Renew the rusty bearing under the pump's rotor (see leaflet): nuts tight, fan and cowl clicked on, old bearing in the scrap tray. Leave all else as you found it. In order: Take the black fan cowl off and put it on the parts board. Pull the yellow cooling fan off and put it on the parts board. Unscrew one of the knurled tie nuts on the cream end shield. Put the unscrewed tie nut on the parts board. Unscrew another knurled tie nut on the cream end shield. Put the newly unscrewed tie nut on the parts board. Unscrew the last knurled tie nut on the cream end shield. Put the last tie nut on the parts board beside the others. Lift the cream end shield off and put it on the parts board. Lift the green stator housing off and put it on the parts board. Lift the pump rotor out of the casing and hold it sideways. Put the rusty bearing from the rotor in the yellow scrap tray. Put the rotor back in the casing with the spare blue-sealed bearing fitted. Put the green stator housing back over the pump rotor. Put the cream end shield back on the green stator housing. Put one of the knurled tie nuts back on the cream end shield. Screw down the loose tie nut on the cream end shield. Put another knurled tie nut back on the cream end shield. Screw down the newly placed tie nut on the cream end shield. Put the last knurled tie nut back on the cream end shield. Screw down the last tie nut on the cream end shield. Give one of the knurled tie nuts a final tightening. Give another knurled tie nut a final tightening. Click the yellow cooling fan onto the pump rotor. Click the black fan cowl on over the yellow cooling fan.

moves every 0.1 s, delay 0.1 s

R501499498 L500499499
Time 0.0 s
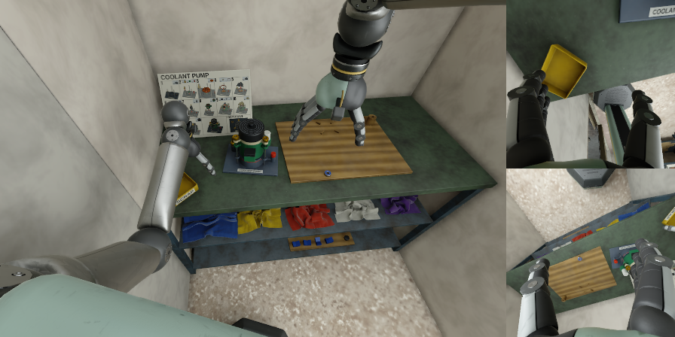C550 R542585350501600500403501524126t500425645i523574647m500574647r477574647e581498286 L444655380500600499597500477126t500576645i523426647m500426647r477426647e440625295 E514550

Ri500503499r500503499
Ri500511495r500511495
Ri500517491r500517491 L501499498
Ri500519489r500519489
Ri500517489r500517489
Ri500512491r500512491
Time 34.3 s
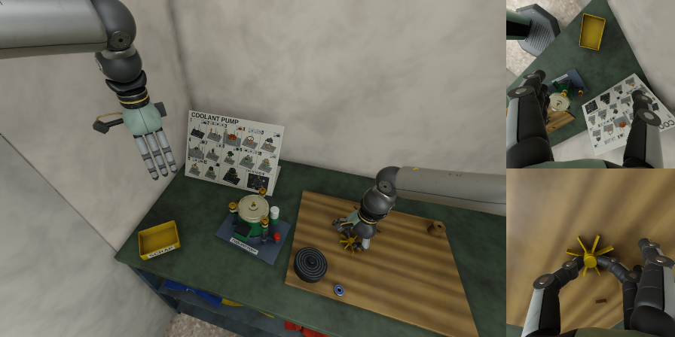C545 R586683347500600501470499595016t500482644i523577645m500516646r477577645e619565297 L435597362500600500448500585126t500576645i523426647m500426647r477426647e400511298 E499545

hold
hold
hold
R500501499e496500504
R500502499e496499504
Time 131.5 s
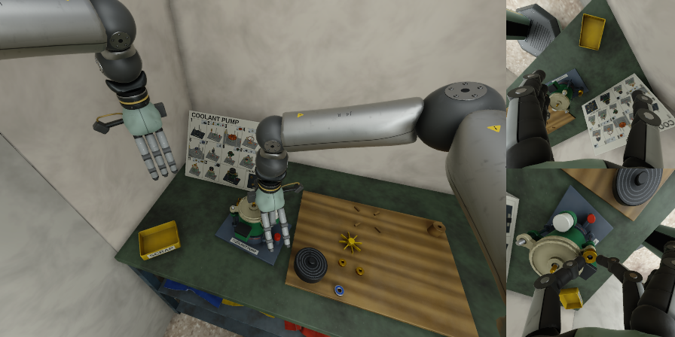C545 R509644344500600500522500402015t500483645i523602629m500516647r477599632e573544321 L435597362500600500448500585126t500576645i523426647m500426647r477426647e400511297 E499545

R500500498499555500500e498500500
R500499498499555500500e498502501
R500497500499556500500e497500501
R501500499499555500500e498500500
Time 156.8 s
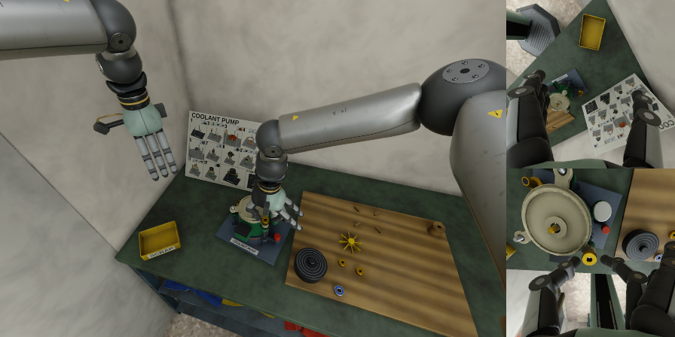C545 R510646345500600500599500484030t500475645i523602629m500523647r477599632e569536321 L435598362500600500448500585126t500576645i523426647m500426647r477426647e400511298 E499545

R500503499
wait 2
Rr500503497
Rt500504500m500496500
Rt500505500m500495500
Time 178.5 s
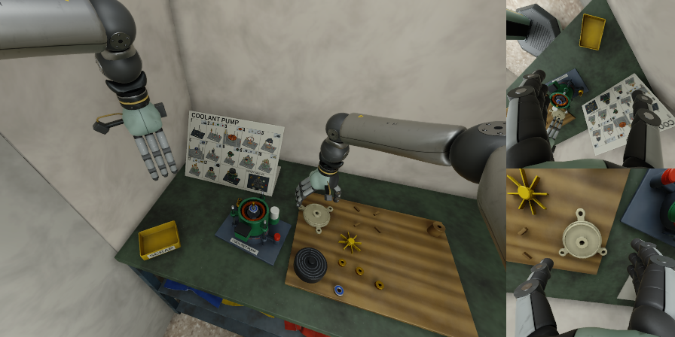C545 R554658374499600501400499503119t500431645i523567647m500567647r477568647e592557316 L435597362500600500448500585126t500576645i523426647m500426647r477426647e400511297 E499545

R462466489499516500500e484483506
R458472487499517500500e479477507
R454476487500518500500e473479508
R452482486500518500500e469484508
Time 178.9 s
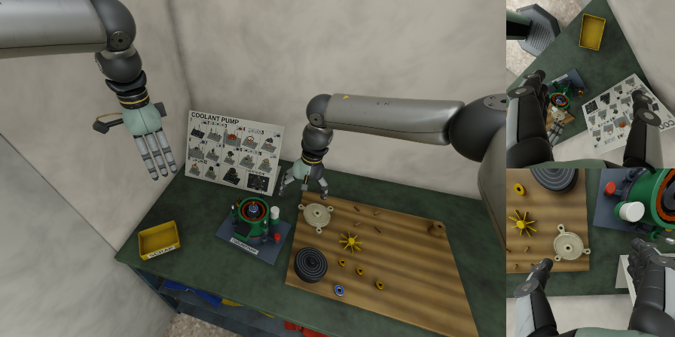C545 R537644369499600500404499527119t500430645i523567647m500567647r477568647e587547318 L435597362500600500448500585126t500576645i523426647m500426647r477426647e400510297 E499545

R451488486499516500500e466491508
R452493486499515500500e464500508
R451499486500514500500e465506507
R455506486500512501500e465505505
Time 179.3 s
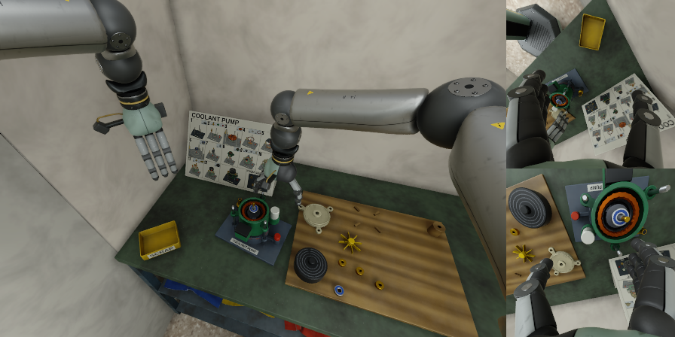C545 R516640363500600500413500550119t500430645i523567647m500567647r477568647e574543321 L435597362500600500448500585126t500576645i523426647m500426647r477426647e400511297 E499545

R460512487500509501500e465503503
R471515490500506500500
R485515494500504500500
R495511497
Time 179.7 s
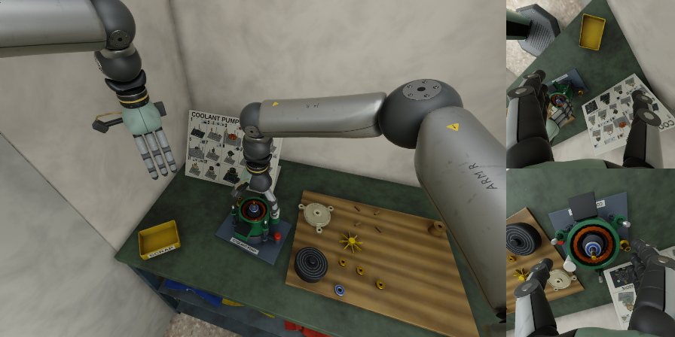C545 R501644359500600500420500560119t500430645i523567647m500567647r477568647e560544322 L435596362500600500448500585126t500576645i523426647m500426647r477426647e401510297 E499545

hold
R502500500
hold
hold
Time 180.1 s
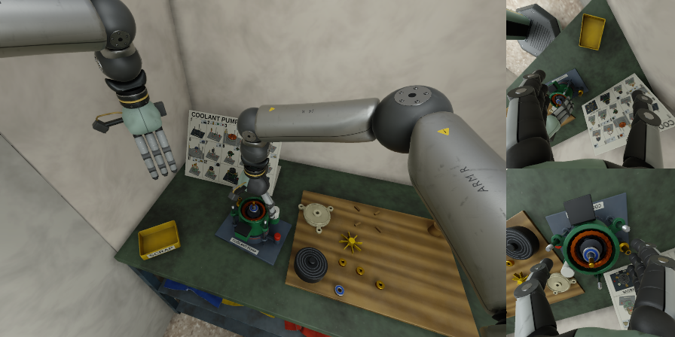C545 R500647359500600500421500561119t500430645i523567647m500567647r477568647e558546322 L435597362500600500448500585126t500576645i523426647m500426647r477426647e400510297 E499545

R501503498
R501508498
R502514498
R502519498
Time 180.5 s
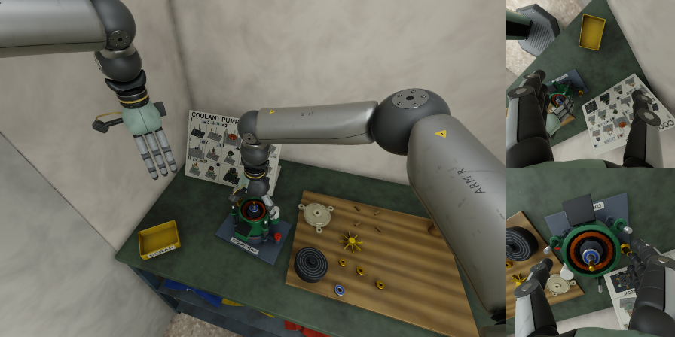C545 R500649359500600500421500561119t500430645i523567647m500567647r477568647e558547323 L435597362500600500448500585126t500576645i523426647m500426647r477426647e400510297 E499545

R501518498
R501514498
R501508499
R501503498
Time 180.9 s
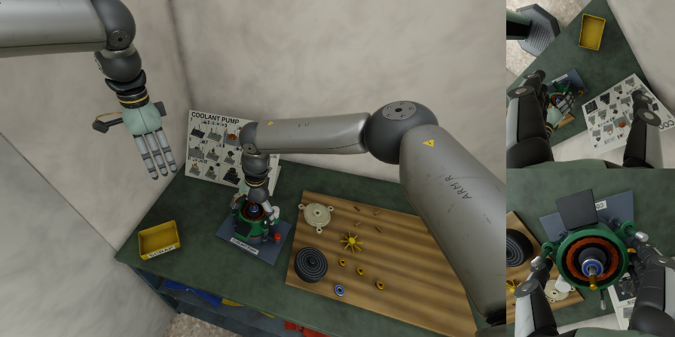C545 R500657359500600500421500561119t500430645i523567647m500567647r477568647e557552323 L435597362500600500448500585126t500576645i523426647m500426647r477426647e400510297 E499545

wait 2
R501499499t500501500
Rt500505500i500497500m500497500r500497500
Rt500509500i500493500m500494500r500493500
Rt500511500i500490500m500491500r500490500
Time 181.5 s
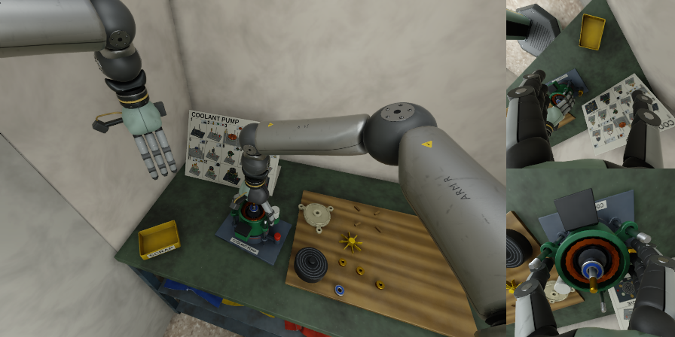C545 R500657359500600500421500561117t500432645i523567647m500567647r477567647e557553323 L435597362500600500448500585126t500576645i523426647m500426647r477426647e400510297 E499545

Rt500510500i500489500m500490500r500489500
Ri500489500m500490500r500489500
Rt500505500i500490500m500502500r500490500
Rt500496500i500501500m500501500r500501500
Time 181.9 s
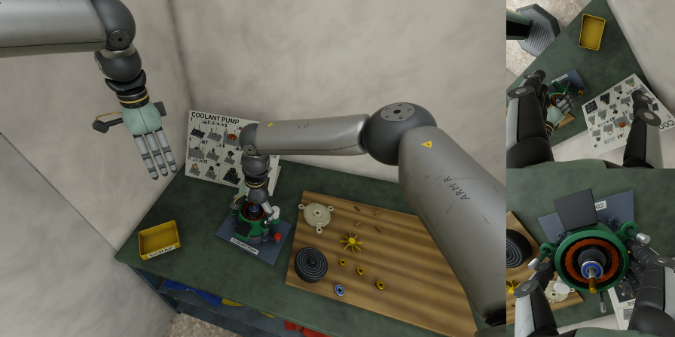C545 R500657359500600500421500561099t500442645i523555647m500559647r477555647e557553323 L435597362500600500448500585126t500576645i523426647m500426647r477426647e400510297 E499545

Rt500512502i500494501m500492501r500494501
Rt500529500i500485500m500481501r500485500
Rt500541497i500477500m500475501r500477500
Ri500477499r500477499
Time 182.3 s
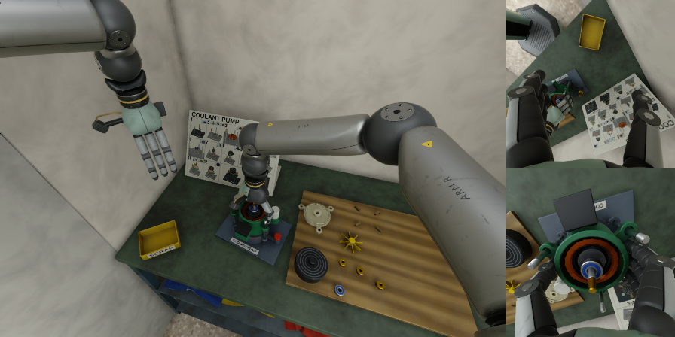C545 R500657359500600500421500561097t500444646i523554647m500559647r477554647e557553323 L435597362500600500448500585126t500576645i523426647m500426647r477426647e400510297 E499545

Rt500541493i500474498m500472499r500474498
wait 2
Rt500542494m500474500r500475499
R502496498
R502491498
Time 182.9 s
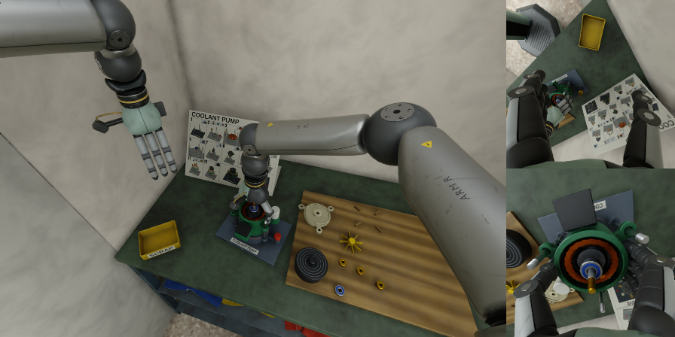C545 R500657359500600500421500561095t500444645i523552647m500557647r477553647e557553322 L435597362500600500448500585126t500576645i523426647m500426647r477426647e400510297 E499545

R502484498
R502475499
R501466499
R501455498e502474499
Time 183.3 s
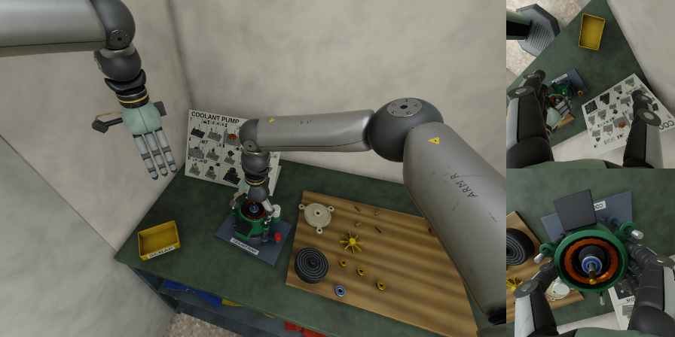C545 R500653357500600500421500561096t500444645i523552647m500557647r477553647e558551321 L435597362500600499448501585126t500576645i523426647m500426647r477426647e400510296 E499545

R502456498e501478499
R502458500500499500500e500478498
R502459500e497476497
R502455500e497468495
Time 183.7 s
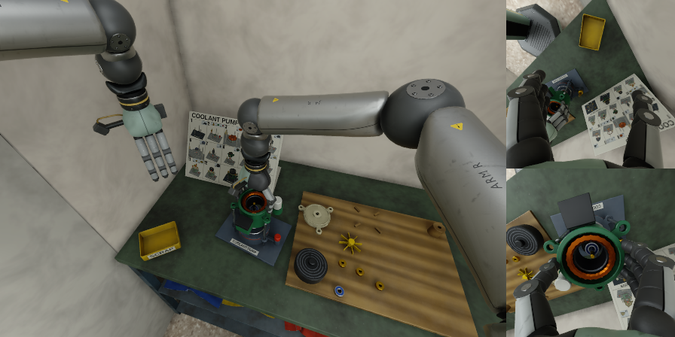C545 R501639358500600500420500560095t500443645i523552647m500557647r477552647e561543322 L435598362500600500448500585126t500576645i523426647m500426647r477426647e400510297 E499545

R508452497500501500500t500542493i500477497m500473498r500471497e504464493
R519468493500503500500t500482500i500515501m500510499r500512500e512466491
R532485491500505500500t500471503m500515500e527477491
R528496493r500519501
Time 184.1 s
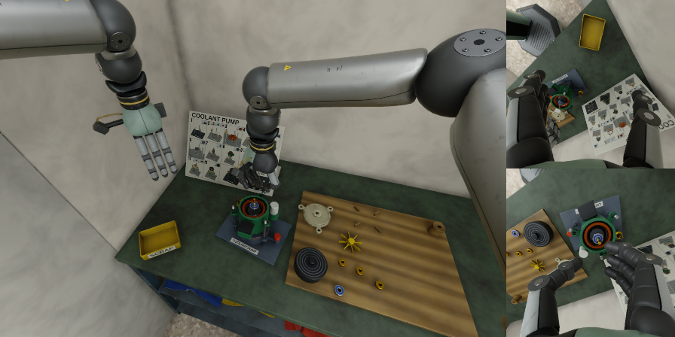C545 R506622357500600501422499563047t500472643i523535646m500537647r477534646e565528319 L435597362500600500448500585126t500576645i523426647m500426647r477426647e400511298 E499545

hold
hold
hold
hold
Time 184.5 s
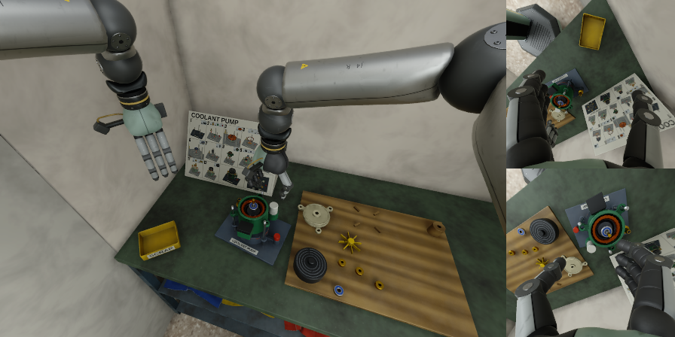C545 R510622356499600500423499564078t500451645i523548647m500548647r477548646e570526317 L435597362500600500448500585126t500576645i523426647m500426647r477426647e400511297 E499545

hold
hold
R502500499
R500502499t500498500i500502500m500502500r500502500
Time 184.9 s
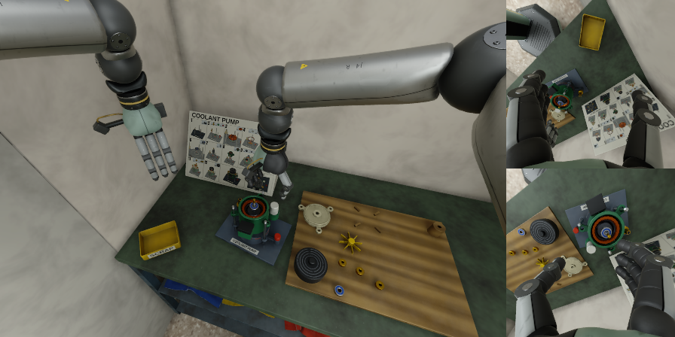C545 R511622356500600500423500564079t500451645i523548647m500548647r477548646e570526318 L435597362500600500448500585126t500576645i523426647m500426647r477426647e400511298 E499545

R497508500500499500500t500495500i500505500m500505500r500505500
R493518502500497500500t500491500i500508500m500509500r500508500
R488529504500494500500t500489500i500511500m500511500r500511500
R485537506500491500500t500488500i500512500m500512500r500512500
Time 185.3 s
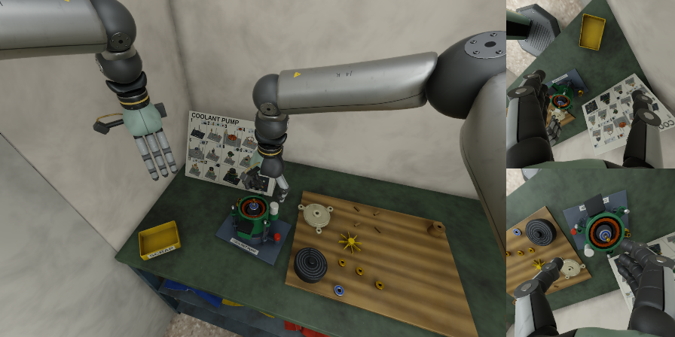C545 R508628357500600500421500562090t500446645i523553647m500554647r477553647e568528319 L435597362500600500448500585126t500576645i523426647m500426647r477426647e400511298 E499545

R485538506500491500500t500487500i500512500m500512500r500512500
R486535505501492500500t500489500i500509500m500509500r500509500
R491525503501495500500e482514502
R495515501501497501500t500497500e488508501
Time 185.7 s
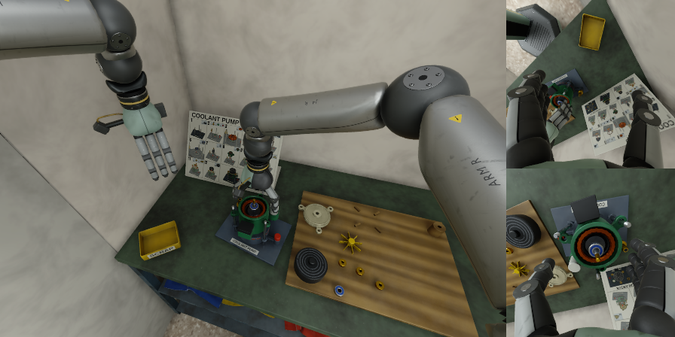C545 R502644360500600500414500551117t500432645i523567647m500567647r477567647e559539321 L435597362500600500448500585126t500576645i523426647m500426647r477426647e400511297 E499545

R498506500e494506501
Re497505501
R501499499500500500500
R501499499
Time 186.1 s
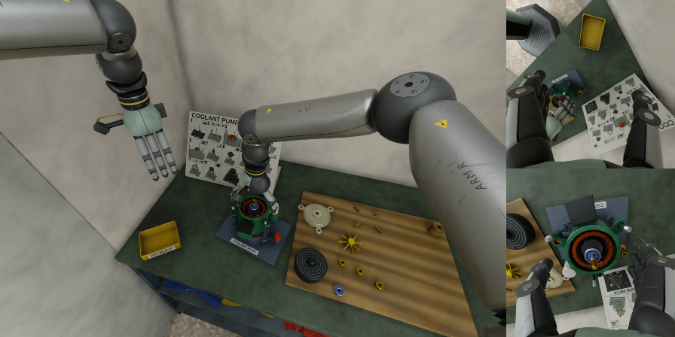C545 R501647361500600500413500550120t500431645i523568647m500568647r477568647e556541322 L435598362500600500448500585126t500576645i523426647m500426647r477426647e400511297 E499545

hold
R501501499
R501506499
R501512499
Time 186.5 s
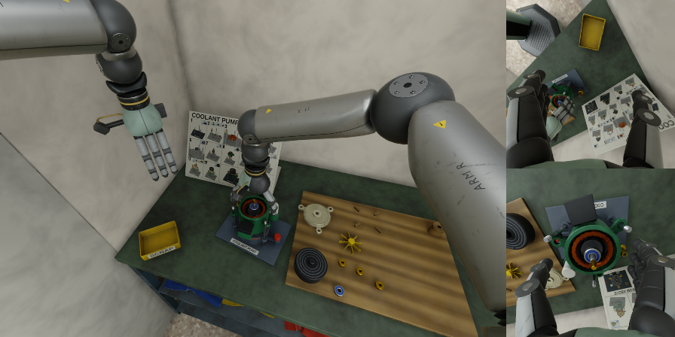C545 R501648361500600500413500550120t500430645i523568647m500568647r477568647e556541322 L435598362500600500448500585126t500576645i523426647m500426647r477426647e400511297 E499545

R500517499
R500519499
R501517499
R502512498
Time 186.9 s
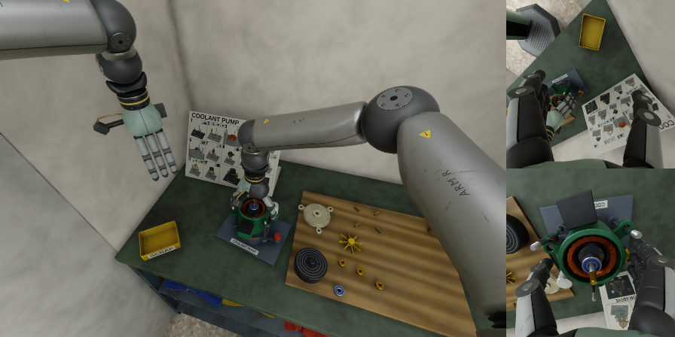C545 R500655361500600500413500550120t500430645i523568647m500568647r477568647e554546322 L435598362500600500448500585126t500576645i523426647m500426647r477426647e400511297 E499545

R501505498
hold
R501499499
hold
Rt500503500i500498500m500498500r500498500
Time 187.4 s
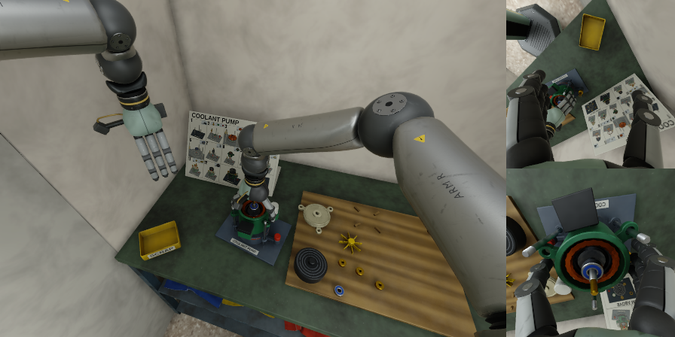C545 R500658361500600500413500550120t500430645i523568647m500568647r477568647e553549323 L435598362500600500448500585126t500576645i523426647m500426647r477426647e400511297 E499545

Rt500505500i500496500m500496500r500495500
Rt500505500i500496500m500496500
Ri500496500m500496500r500495500
Rt500502500i500496500m500496500r500495500
Rt500502500i500496500m500496500r500495500
Rt500502500i500496500m500496500r500495500
Rt500503500i500496500m500496500r500495500
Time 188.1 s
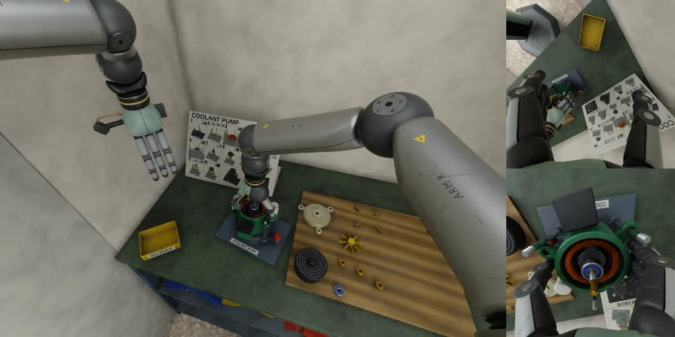C545 R500658361500600500413500550107t500436645i523561647m500561647r477560647e553549322 L435598362500600500448500585126t500576645i523426647m500426647r477426647e400511297 E499545

Rt500503500i500496500m500501500r500495500
Rt500503500i500496500r500495500
Rt500503500i500496500r500495500
Rt500503500i500496500r500501500
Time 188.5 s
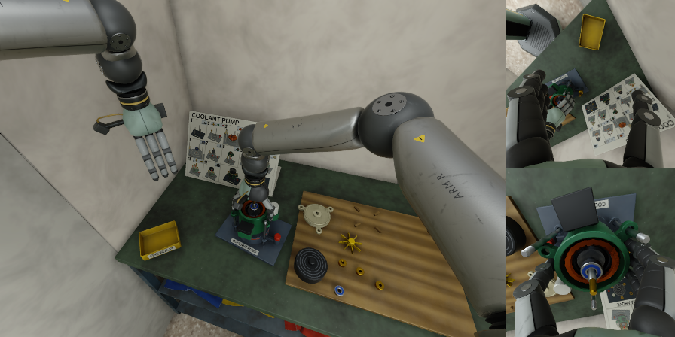C545 R500658361500600500413500550104t500440645i523556647m500561647r477555646e553549322 L435598362500600500448500585126t500576645i523426647m500426647r477426647e400511297 E499545

Rt500504500i500496500r500501500
Ri500501500
Rt500503500
Rt500509501i500494501m500495501r500494501
Rt500525500i500484501m500486502r500485501
Rt500540495i500475499m500477501r500476500
Rt500541494i500475499m500478501r500476500
Rt500542493i500475499m500478501r500476499
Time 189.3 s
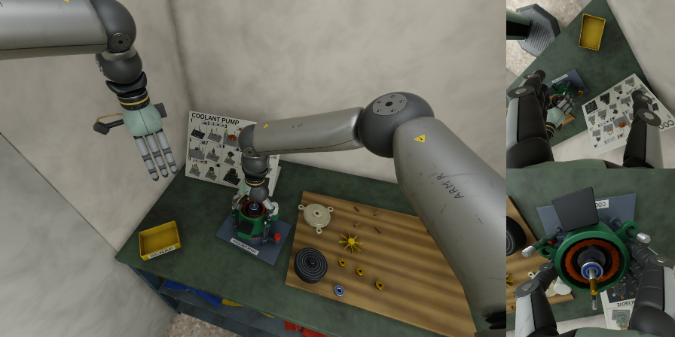C545 R500658361500600500413500550096t500445646i523554647m500559647r477554647e553549322 L435598362500600500448500585126t500576645i523426647m500426647r477426647e400511297 E499545

hold
Rr500476499
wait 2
R501497499
R501494499
R501492499
R501490499
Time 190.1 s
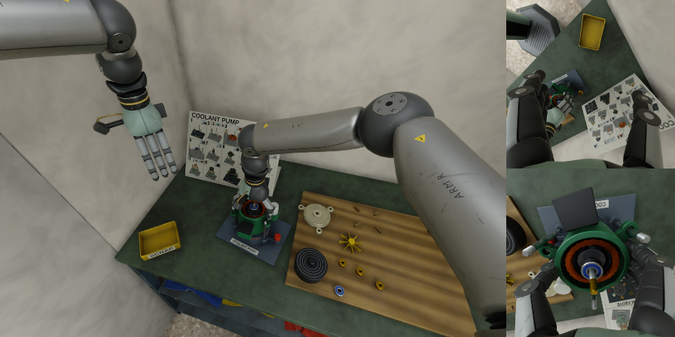C545 R500658361500600500413500550096t500445646i523554647m500559647r477554647e553548322 L435598362500600500448500585126t500576645i523426647m500426647r477426647e400511297 E499545

R501488499
R501485498
R501483498
R501478499
